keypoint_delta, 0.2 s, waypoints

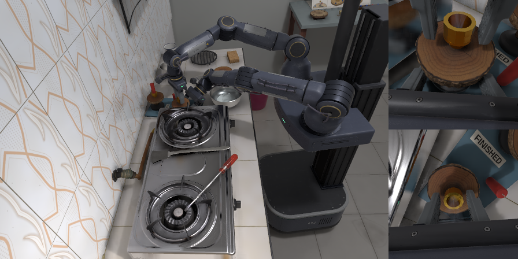R -164 830 1104, 0 100 0, -52 0 86, 42. L -159 905 1109, -73 52 -45, -53 0 85, 73. Base. Camera 932, -8 69 72, 99 11 0

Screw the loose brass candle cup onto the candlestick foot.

R500500500521500521480499481 L500500500504500492494500508 B500500500
